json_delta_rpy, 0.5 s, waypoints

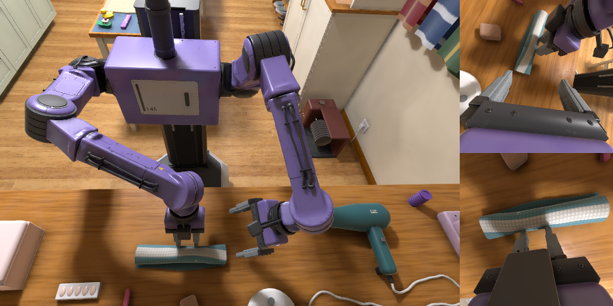R 542 80 37, 26 0 -97, -1 -100 0, 37. L 547 215 127, -6 -59 -81, -98 -14 17, 94. Base. Camera 737 146 740, -57 7 -82, 3 100 6

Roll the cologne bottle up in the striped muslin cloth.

{"right": {"position": {"x": 39.5, "y": -0.3, "z": 10.3}, "rotation": {"roll": 0.1, "pitch": -0.1, "yaw": 0.0}}, "left": {"position": {"x": -0.3, "y": -0.2, "z": 0.2}}}
